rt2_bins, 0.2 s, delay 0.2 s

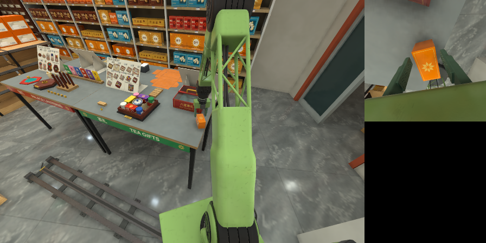R 735 -177 68, 0 0 -100, -16 -99 0, 68. Base. Head -16 43. Camera 19 172 745, 70 -20 -69, -28 -96 0

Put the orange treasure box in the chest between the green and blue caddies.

0 128 128 126 128 128 127 89 128 128 128 128 128
